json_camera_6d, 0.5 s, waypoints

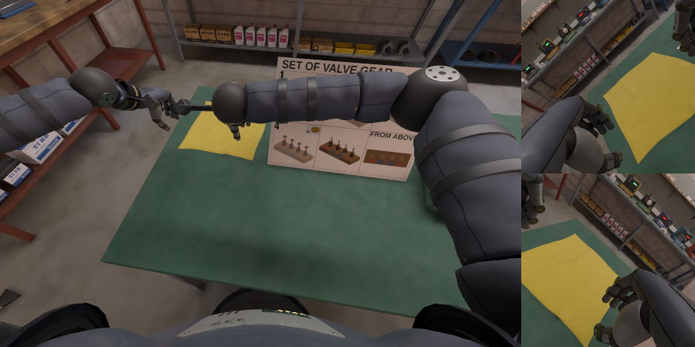R -64 -125 602, 0 47 88, 2 -88 47, 32, tips 15 23 124, 21 70 125, 4 70 125, -13 71 121, -27 73 110. L -265 -156 623, 4 48 88, -33 83 -44, 32, tips 15 -23 124, 21 -70 126, 4 -71 125, -13 -71 122, -28 -72 109. Base. Head 0 55. Camera 538, 0 -57 -82
{"right": {"position": [-0.064, -0.125, 0.602], "rotation": [-1.000, -0.013, 0.012, 0.018, -0.881, 0.474], "gripper": 0.032, "thumb": [0.015, 0.023, 0.124], "index": [0.021, 0.070, 0.125], "middle": [0.004, 0.070, 0.125], "ring": [-0.013, 0.071, 0.121], "little": [-0.027, 0.073, 0.110]}, "left": {"position": [-0.265, -0.156, 0.623], "rotation": [0.944, 0.269, -0.189, -0.326, 0.835, -0.443], "gripper": 0.032, "thumb": [0.015, -0.023, 0.124], "index": [0.021, -0.070, 0.126], "middle": [0.004, -0.071, 0.125], "ring": [-0.013, -0.071, 0.122], "little": [-0.028, -0.072, 0.109]}, "base": [0.000, 0.000, 0.000], "head": [0.002, 0.960]}

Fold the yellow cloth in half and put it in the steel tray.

{"right": {"position": [-0.039, -0.154, 0.709], "rotation": [-0.999, -0.047, 0.027, 0.054, -0.851, 0.522], "gripper": 0.032, "thumb": [0.015, 0.023, 0.124], "index": [0.021, 0.070, 0.125], "middle": [0.004, 0.070, 0.125], "ring": [-0.013, 0.071, 0.121], "little": [-0.027, 0.073, 0.110]}, "left": {"position": [-0.239, -0.189, 0.734], "rotation": [0.933, 0.293, -0.208, -0.359, 0.799, -0.482], "gripper": 0.032, "thumb": [0.015, -0.023, 0.124], "index": [0.021, -0.070, 0.126], "middle": [0.004, -0.071, 0.125], "ring": [-0.013, -0.070, 0.122], "little": [-0.028, -0.073, 0.109]}, "base": [0.000, 0.000, 0.000], "head": [0.004, 0.959]}
